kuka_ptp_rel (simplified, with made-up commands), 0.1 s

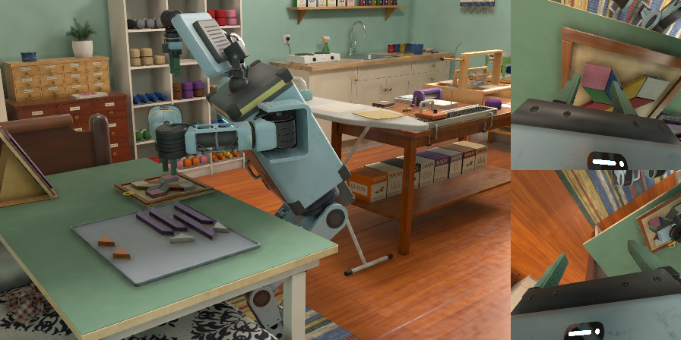R joints 52 128 17 108 140 -110 26, 293 -403 1196, 0 0 -100, 0 100 0, 110. L joints 119 -3 -85 98 88 -95 120, 378 -103 874, 0 0 -100, -33 94 0, 55. Torso joints 337. Base. Camera 646 1889 1455, -28 -92 -28, -96 29 -1

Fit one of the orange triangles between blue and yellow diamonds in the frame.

L: PTP_REL {A1 0.51, A2 2.02, A3 0.84, A4 1.09, A5 0.72, A6 -0.70, A7 -2.98}
